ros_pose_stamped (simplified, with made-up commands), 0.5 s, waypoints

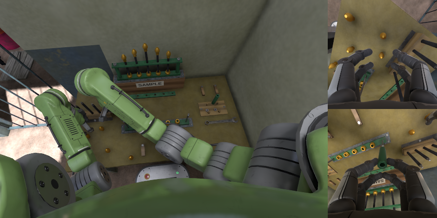R 409 157 234, 14 -4 -99, 31 95 0, 14, tips 19 -15 146, 18 16 146, -18 6 142, -18 -5 142. L 385 354 128, 0 0 -100, 88 47 0, 46, tips 18 31 147, 18 -31 147, -18 -30 147, -18 30 147. Base. Camera 94 -5 843, 43 -5 -90, -11 -99 0
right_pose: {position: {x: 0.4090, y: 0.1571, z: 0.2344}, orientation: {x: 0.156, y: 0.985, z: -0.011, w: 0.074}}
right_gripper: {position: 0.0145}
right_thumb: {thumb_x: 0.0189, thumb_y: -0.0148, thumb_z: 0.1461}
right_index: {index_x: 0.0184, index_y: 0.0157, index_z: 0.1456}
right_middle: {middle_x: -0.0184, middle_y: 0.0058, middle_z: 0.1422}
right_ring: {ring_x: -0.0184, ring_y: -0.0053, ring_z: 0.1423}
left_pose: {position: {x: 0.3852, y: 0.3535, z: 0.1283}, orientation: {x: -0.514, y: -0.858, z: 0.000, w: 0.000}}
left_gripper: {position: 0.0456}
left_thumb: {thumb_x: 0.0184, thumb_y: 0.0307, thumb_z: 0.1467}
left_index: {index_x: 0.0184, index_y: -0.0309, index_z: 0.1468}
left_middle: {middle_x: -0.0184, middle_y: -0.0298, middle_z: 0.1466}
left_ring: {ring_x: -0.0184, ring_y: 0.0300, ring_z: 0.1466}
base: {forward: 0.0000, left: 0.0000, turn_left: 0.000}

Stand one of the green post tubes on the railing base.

right_pose: {position: {x: 0.4092, y: 0.1582, z: 0.1652}, orientation: {x: 0.155, y: 0.986, z: -0.016, w: 0.066}}
right_gripper: {position: 0.0000}
right_thumb: {thumb_x: 0.0187, thumb_y: 0.0007, thumb_z: 0.1396}
right_index: {index_x: 0.0184, index_y: -0.0057, index_z: 0.1362}
right_middle: {middle_x: -0.0184, middle_y: -0.0059, middle_z: 0.1367}
right_ring: {ring_x: -0.0184, ring_y: 0.0068, ring_z: 0.1368}
left_gripper: {position: 0.0453}
left_thumb: {thumb_x: 0.0184, thumb_y: 0.0313, thumb_z: 0.1467}
left_index: {index_x: 0.0184, index_y: -0.0311, index_z: 0.1468}
left_middle: {middle_x: -0.0184, middle_y: -0.0297, middle_z: 0.1467}
left_ring: {ring_x: -0.0184, ring_y: 0.0303, ring_z: 0.1467}
